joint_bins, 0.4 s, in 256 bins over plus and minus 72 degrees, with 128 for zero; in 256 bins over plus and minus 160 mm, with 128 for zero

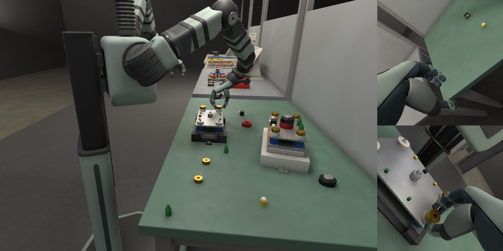R joints 124 -3 21 83 -24 -69 -118, 426 -26 944, 0 0 -100, -92 39 0, 25, tips 13 20 104, 20 58 106, 6 58 106, -8 34 55. L joints 163 16 -55 127 -43 -14 -59, 374 390 1015, 0 -1 -100, -94 34 -1, 37, tips 12 -15 105, 20 -64 105, 5 -64 105, -8 -34 55. Torso joints 723. Base. Camera -75 -910 1248, 35 86 -37, 93 -37 1

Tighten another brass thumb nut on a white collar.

127 127 128 126 127 126 126 66 128 131 127 128 127 127 128 127 127 128 128 128 128 128 128 128 128 128 128 118 128 128 128 128 128 128 128 128 128 128 128 128 128 128 128 128
